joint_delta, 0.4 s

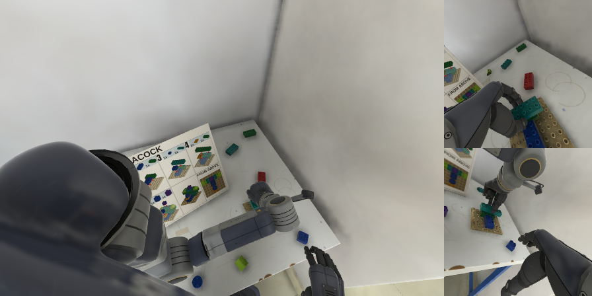R joints 8 -55 -5 125 45 -22 -59, 281 -130 78, 33 10 -94, 90 27 34, 96, tips 15 -12 123, 21 106 124, 4 106 125, -13 107 122, -28 104 102. L joints -51 9 12 94 -40 -94 88, 424 69 57, 12 -7 -99, -62 -79 -2, 26, tips 15 -25 124, 24 -66 125, 7 -66 125, -10 -43 56, -22 -41 51. Torso joints 654. Base. Head 33 50. Camera 96 41 711, 54 35 -77, 54 -84 0

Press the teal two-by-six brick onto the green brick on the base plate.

Rt500500500 L496486497509502508514485t503474491i498512496m499514495r500500500l500500500 B500500500
